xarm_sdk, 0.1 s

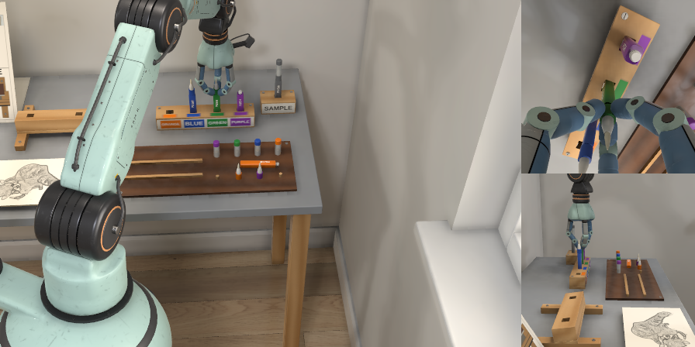R 599 66 909, 0 1 -100, -94 -35 0, 9, tips 0 -12 146, 10 6 146, -11 7 146. Base. Camera -658 -606 2015, 65 29 -70, 41 -91 1
arm.set_servo_cartesian([599.1, 66.2, 908.8, -179.9, 0.5, -69.3])
arm.set_gripper_position(51)
arm.move_thumb(0.0, -12.0, 145.5)
arm.move_index(10.4, 5.7, 146.0)
arm.move_middle(-11.2, 6.7, 145.7)
base.move(0.0, 0.0, 0.0)

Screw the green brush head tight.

arm.set_servo_cartesian([599.1, 66.2, 908.7, -180.0, 0.5, -69.3])
arm.set_gripper_position(0)
arm.move_thumb(0.0, -6.4, 143.0)
arm.move_index(2.4, 2.2, 142.0)
arm.move_middle(-3.2, 1.2, 141.2)
